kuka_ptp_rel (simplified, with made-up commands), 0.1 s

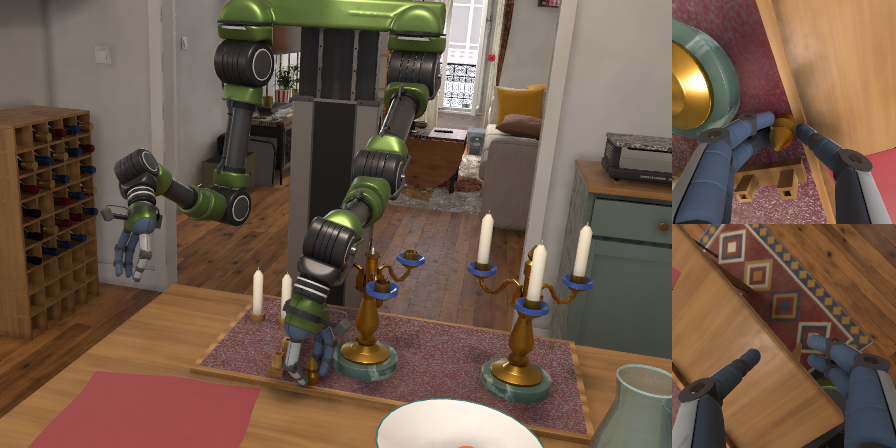R joints 21 4 117 40 -86 114, 540 -319 83, 34 -7 -94, -64 -75 -17, 51, tips 0 -35 145, 12 33 146, -12 33 146. L joints -7 53 35 12 -59 156, 760 127 33, -14 8 -99, 88 -46 -16, 22, tips 0 21 146, 12 -19 147, -12 -19 147. Torso joints 508. Base. Camera 1792 325 632, -94 -15 -30, -18 98 6

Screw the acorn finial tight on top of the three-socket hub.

R: GRIP(51.0)
L: GRIP(6.1)
L: SET_thumb({thumb_x 0.0, thumb_y -0.5, thumb_z -2.7})
L: SET_index({index_x 0.0, index_y 5.6, index_z -1.8})
L: SET_middle({middle_x 0.0, middle_y 6.6, middle_z -1.9})
